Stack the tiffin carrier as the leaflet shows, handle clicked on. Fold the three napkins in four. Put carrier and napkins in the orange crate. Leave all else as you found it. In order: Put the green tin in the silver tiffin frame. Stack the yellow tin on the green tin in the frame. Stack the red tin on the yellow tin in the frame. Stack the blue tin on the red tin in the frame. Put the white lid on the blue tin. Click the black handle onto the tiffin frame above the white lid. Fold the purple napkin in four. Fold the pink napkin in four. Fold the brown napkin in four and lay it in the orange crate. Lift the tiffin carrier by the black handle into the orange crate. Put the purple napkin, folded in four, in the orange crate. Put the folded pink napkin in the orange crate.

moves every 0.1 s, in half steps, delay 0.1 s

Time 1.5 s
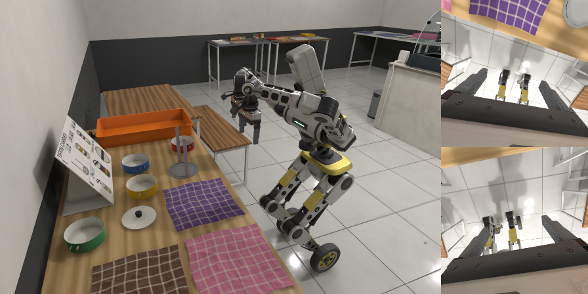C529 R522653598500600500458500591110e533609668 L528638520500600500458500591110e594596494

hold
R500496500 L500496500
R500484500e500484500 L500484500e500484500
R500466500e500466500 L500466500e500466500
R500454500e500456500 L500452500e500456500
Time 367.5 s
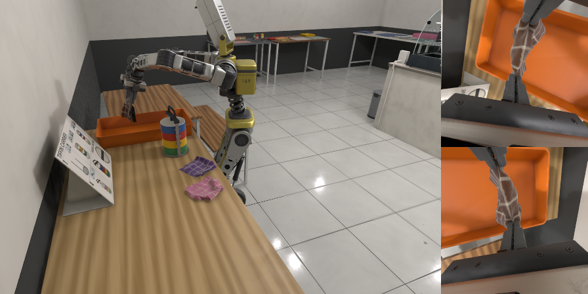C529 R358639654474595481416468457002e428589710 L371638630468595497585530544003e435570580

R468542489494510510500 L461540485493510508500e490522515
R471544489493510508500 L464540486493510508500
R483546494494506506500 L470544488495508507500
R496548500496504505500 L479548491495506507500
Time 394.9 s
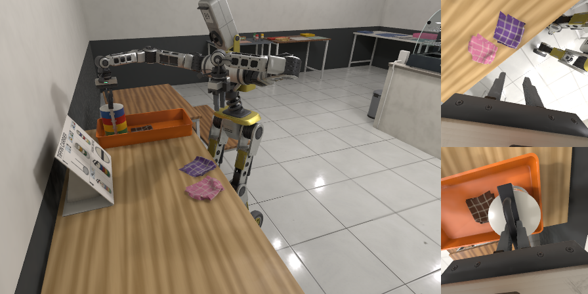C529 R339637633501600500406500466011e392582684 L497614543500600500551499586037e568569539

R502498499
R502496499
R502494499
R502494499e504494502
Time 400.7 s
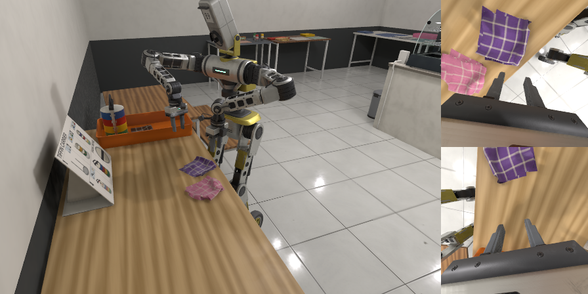C529 R445659579505600491431497427043e401580642 L491667545491600503561503579040e564589533

R568550454495490499500 L490540506501502506500
R565552453496490500500 L491540508
R560556456497494499500e551534440 L492540507e481514495
R555560459497496499500e549538449 L492538507e477512497
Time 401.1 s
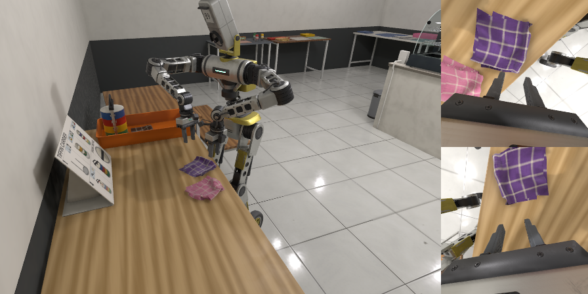C529 R459670570506599489437495423043e410588628 L489676547488599504562504579040e562593533

R544558465e542542462 L493534504e483512498
R535552473e539538468 L496530505
R523538480 L497522502
R517526486 L498514504
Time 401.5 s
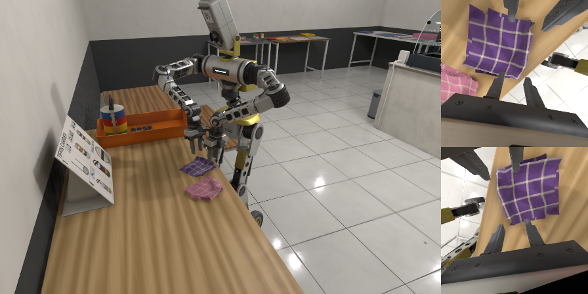C529 R468682563506599488438495422043e420596619 L487683547488599504562504579040e558596533

R509514492
L498502501
hold
hold
hold
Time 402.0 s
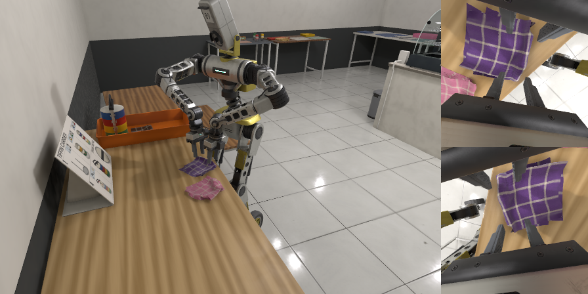C529 R470684561506599488438494422043e423599617 L487684548488599504562504579040e557597532

hold
R497500499
R496502500
R497502499
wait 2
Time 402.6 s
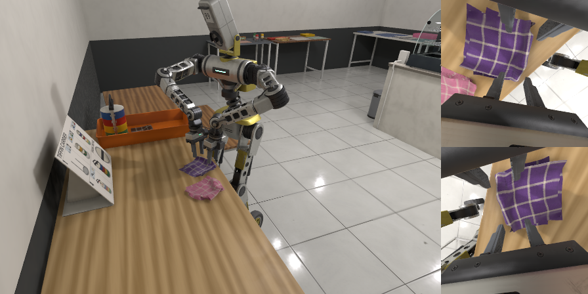C529 R469684561506599488438494422043e423599617 L487684548488599504562504579040e557597532

hold
R502514499 L501514497
R502526499 L501528495
R502530499 L500532496
R500526500 L499526498
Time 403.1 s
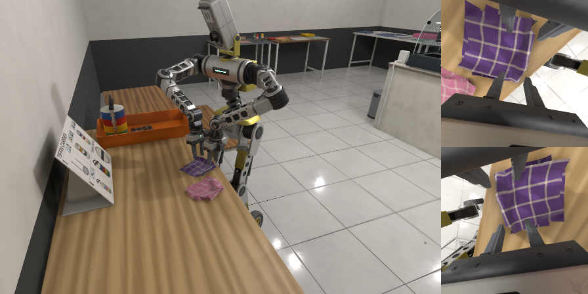C529 R470687561506599488438494422043e423601617 L487687547488599504562504579040e556598532

R500520500 L500520500
R500516500 L500516500
hold
hold
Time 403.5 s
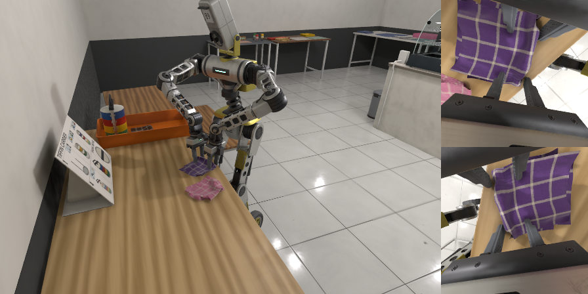C529 R470692561506599488438494422043e424604616 L487692547488599504562504579040e555601533

hold
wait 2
R500500500500500500493 L500500500500500500495
hold
hold
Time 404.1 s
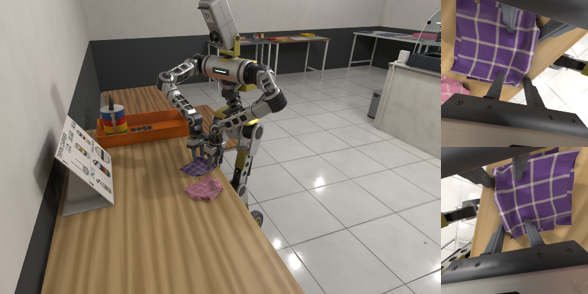C529 R470692561506599488438494422038e424604616 L487692547488599504562504579035e555601533

hold
R500500500500500500494 L500500500500500500494
hold
hold
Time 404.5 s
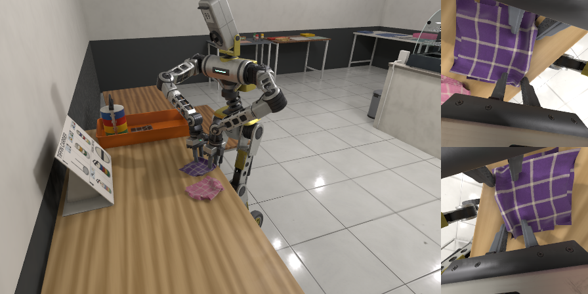C529 R470692561506599488438494422030e424604616 L487692547488599504562504579029e555601533

hold
R499502498500500500494 L500502500500500500494
hold
hold
hold
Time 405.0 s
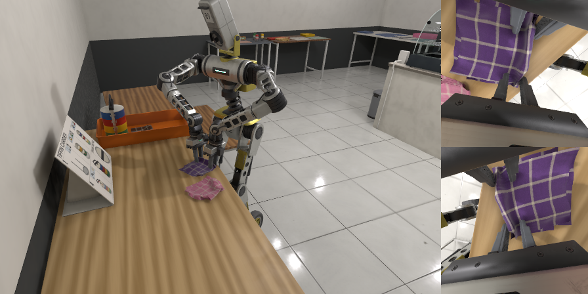C529 R470692561506599488438494422024e425604616 L487692547488599504562505579024e555601533

R500500500500500500494 L500500500500500500494
hold
hold
hold
R500500500500500500494 L499500498500500500494
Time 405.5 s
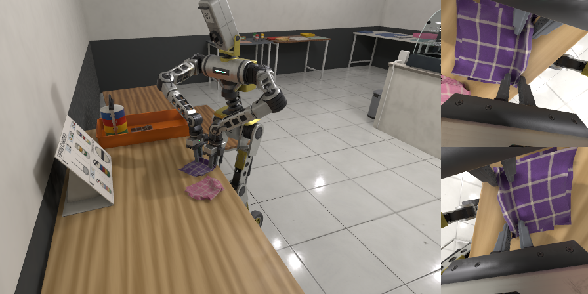C529 R470692561506599488438494422018e425604616 L487692547488599504562505579018e555601533

hold
hold
L500502500
R500500500500500500496 L500502500500500500496
hold
